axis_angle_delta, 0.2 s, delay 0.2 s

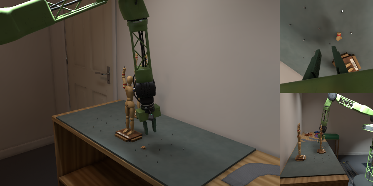R 837 -167 927, 17 0 -99, -93 32 -16, 33. Base. Camera -25 -1043 1487, 64 72 -28, 75 -67 1

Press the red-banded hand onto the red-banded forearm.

position: -1.3 -0.5 -1.3; rotation: -0.43 0.64 -0.64 5.9
base: 0.0 0.0 0.0
